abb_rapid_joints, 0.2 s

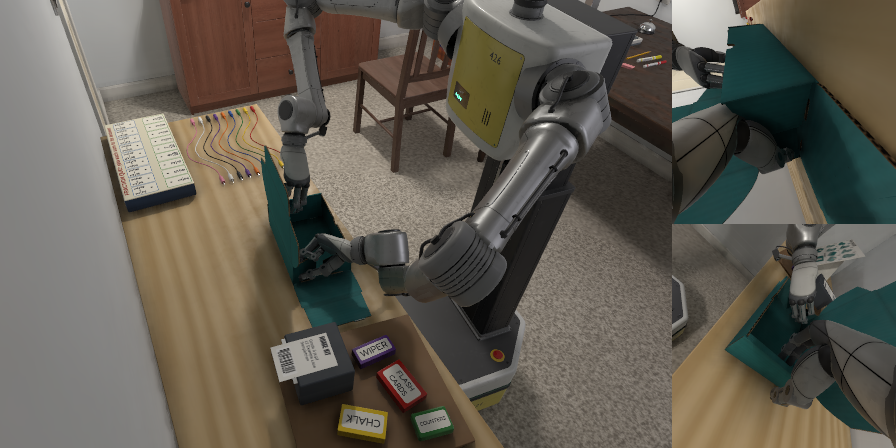R joints 74 61 -113 121 25 -20 25, 526 -142 63, 26 -8 -96, 8 99 -6, 45, tips 14 20 134, 25 81 136, 7 81 135, -11 46 82. L joints 66 43 -124 105 -44 -57 63, 568 80 26, 86 10 -50, -11 99 1, 0, tips 17 -42 133, 26 -57 134, 6 -55 134, -11 -46 60. Torso joints 757. Base. Camera 779 805 911, -27 -67 -69, -94 35 3
T_ROB_R: MoveAbsJ [73.6,61.0,-113.2,120.7,25.3,-19.8,24.8], vmax, fine, tool0;
T_ROB_R: g_MoveTo 44.6;
T_ROB_R: Set_thumb [13.6,20.5,134.3];
T_ROB_R: Set_index [25.4,81.2,135.9];
T_ROB_R: Set_middle [6.9,81.4,135.4];
T_ROB_R: Set_ring [-10.9,45.9,81.9];
T_ROB_L: MoveAbsJ [65.8,42.6,-123.5,104.9,-43.7,-56.6,63.0], vmax, fine, tool0;
T_ROB_L: g_MoveTo 0.0;
T_ROB_L: Set_thumb [17.3,-42.4,133.0];
T_ROB_L: Set_index [25.9,-57.1,134.4];
T_ROB_L: Set_middle [6.0,-54.6,133.6];
T_ROB_L: Set_ring [-10.7,-46.4,59.9];
Set_torso [756.6];
Set_base [0.0,0.0,0.0];

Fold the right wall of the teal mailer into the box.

T_ROB_R: MoveAbsJ [78.4,62.9,-113.8,124.6,29.3,-21.5,26.5], vmax, fine, tool0;
T_ROB_R: g_MoveTo 44.8;
T_ROB_R: Set_thumb [13.2,20.4,134.2];
T_ROB_R: Set_index [25.7,80.9,135.9];
T_ROB_R: Set_middle [6.8,81.2,135.6];
T_ROB_R: Set_ring [-10.9,44.2,74.8];
T_ROB_L: MoveAbsJ [64.3,41.7,-123.5,102.6,-46.4,-58.1,63.5], vmax, fine, tool0;
T_ROB_L: Set_thumb [20.2,-67.9,122.0];
T_ROB_L: Set_index [22.1,-44.8,129.4];
T_ROB_L: Set_middle [5.8,-44.9,127.7];
T_ROB_L: Set_ring [-10.6,-45.6,60.6];
